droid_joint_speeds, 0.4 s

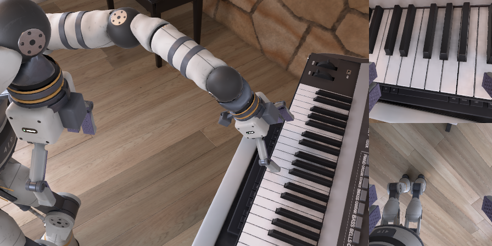R joints 170 37 81 87 -48 -114 56, 360 -187 392, 0 0 -100, 0 -100 0, 120. L joints 132 3 65 44 87 61 -145, 709 95 172, 60 11 -79, -11 -97 -21, 120. Torso joints 344. Camera 591 -496 848, -12 67 -73, 99 17 0

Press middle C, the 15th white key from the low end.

[0.00, 0.00, 0.00, 0.00, 0.00, 0.00, 0.00, 0.00, -0.09, 0.01, -0.05, 0.05, -0.07, -0.10, 0.10, 0.00, 0.000]
